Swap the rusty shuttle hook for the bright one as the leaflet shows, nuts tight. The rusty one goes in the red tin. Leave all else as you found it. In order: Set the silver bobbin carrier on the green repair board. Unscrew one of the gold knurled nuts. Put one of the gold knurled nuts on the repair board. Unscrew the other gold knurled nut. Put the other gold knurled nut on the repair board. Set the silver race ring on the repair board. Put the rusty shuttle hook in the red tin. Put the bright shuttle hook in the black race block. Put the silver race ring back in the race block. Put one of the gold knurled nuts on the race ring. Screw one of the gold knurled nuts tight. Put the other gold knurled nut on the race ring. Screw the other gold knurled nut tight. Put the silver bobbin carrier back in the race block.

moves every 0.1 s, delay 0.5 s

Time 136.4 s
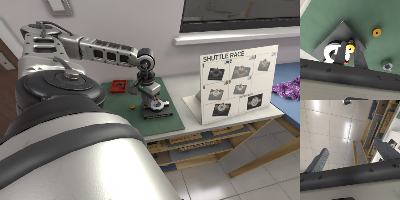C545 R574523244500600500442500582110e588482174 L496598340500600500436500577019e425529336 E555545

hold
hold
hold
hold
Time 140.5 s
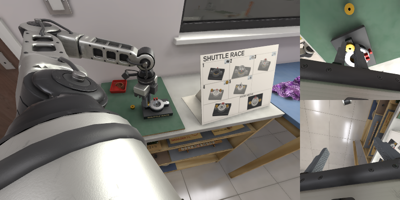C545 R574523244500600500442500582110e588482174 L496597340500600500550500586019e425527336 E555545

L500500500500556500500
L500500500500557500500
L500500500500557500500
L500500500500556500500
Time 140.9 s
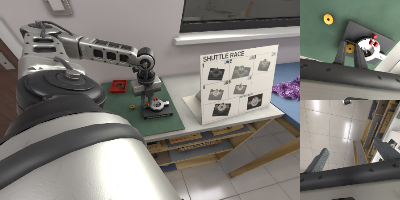C545 R574523244500600500442500582110e588482174 L496598340500600500597500523019e425529336 E555545

L500500500500556500500
L499500500500556500500
L499499500500556500500
L499499500500556500500
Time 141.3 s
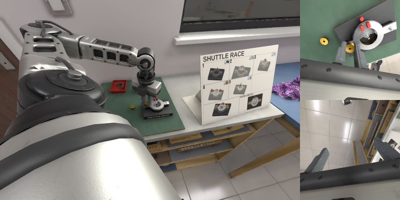C545 R574523244500600500442500582110e588482174 L496598340500600500575500434019e425528336 E555545

L500499500500556500500
L500499500500556500500
L500499500500557500500
L499499500500557500500e499504501
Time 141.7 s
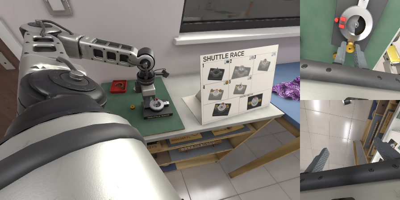C545 R574523244500600500442500582110e588482174 L496598340500600500510500401019e425528336 E555545

L499499500500556500500
L500499500500556500500
L500499500500556500500
L500499500500556500500
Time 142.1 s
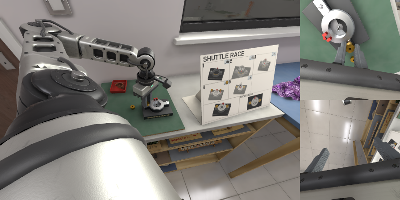C545 R574523244500600500442500582110e588482174 L496598340500600500432500426019e425528336 E555545

L500499500500556500500
L500499500500557500500
L500499500500557500500
L500499500500552500500
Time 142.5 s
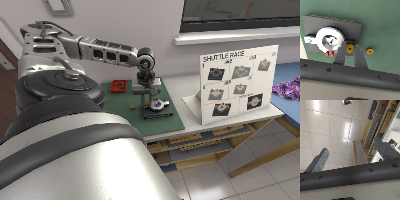C545 R574523244500600500442500582110e588482174 L496598340500600500400500503019e425529336 E555545

L500499500500532500500
L500499500500512500500
hold
hold
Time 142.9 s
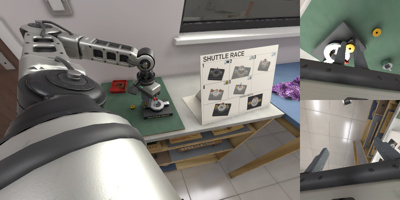C545 R574523244500600500442500582110e588482174 L496598340500600500436500577019e425528336 E555545

L500499500500476500511
L500499500500452500500
L500499500500444500500
L500500500500444500500
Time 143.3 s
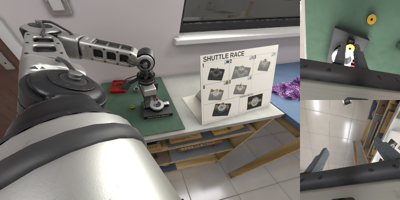C545 R574523244500600500442500582110e588482174 L496598340500600500471500596019e425528336 E555545

L500500500500444500500
L500500500500444500500
L500501500500444500500
L500501500500444500500
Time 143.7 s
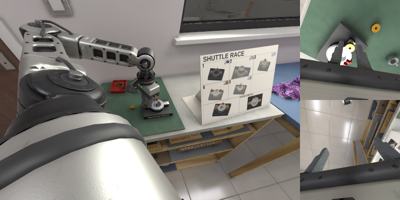C545 R574523244500600500442500582110e588482174 L496598340500600500424500566030e425528336 E555545

L500500500500444500500
L500499500500444500500
L500500500500444500500e499502500
L500500500500444500500
